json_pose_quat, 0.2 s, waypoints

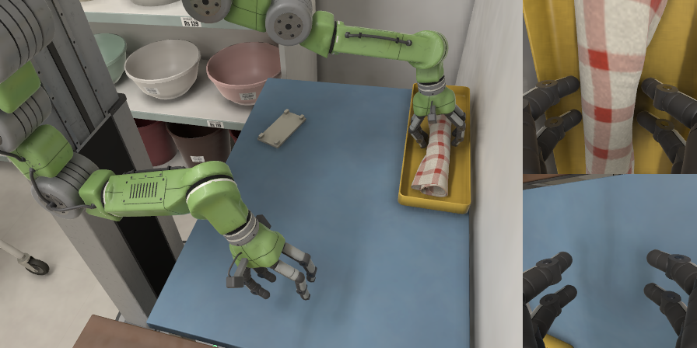R 449 -195 89, 42 0 -91, -91 0 -42, 69, tips 18 -42 147, 18 42 147, -18 43 147, -18 -42 147. L 680 337 29, 26 0 -97, -97 -3 -26, 57, tips 19 37 147, 18 -36 147, -18 -36 147, -18 36 147. Base. Camera 625 -586 818, -31 63 -71, 94 33 -11
{"right": {"position": [0.449, -0.195, 0.089], "rotation": [0.151, -0.691, 0.690, -0.154], "gripper": 0.069, "thumb": [0.018, -0.042, 0.147], "index": [0.018, 0.042, 0.147], "middle": [-0.018, 0.043, 0.147], "ring": [-0.018, -0.042, 0.147]}, "left": {"position": [0.680, 0.337, 0.029], "rotation": [0.091, -0.711, 0.691, -0.092], "gripper": 0.057, "thumb": [0.019, 0.037, 0.147], "index": [0.018, -0.036, 0.147], "middle": [-0.018, -0.036, 0.147], "ring": [-0.018, 0.036, 0.147]}, "base": [0.000, 0.000, 0.000]}

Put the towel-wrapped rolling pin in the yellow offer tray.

{"right": {"rotation": [0.152, -0.691, 0.690, -0.153], "thumb": [0.018, -0.043, 0.147], "index": [0.018, 0.043, 0.147], "ring": [-0.018, -0.043, 0.147]}, "left": {"position": [0.678, 0.337, 0.056], "rotation": [0.092, -0.711, 0.691, -0.092], "gripper": 0.064, "thumb": [0.019, 0.040, 0.147], "index": [0.018, -0.040, 0.147], "middle": [-0.018, -0.039, 0.147], "ring": [-0.018, 0.039, 0.147]}}
